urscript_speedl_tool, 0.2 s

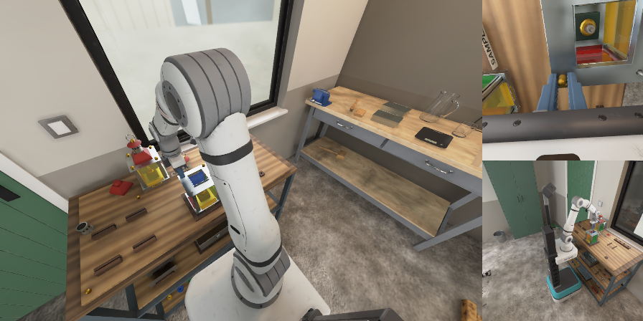R -255 519 449, 0 100 0, 59 0 -81, 13. Base. Camera 707, 0 70 72, 100 0 0

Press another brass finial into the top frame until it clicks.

speedl(in_tool([0.000, 0.000, 0.000, -0.01, 0.02, 0.00]), a=5)
rq_move(191)
set_base([0.000, 0.000, 0.00])
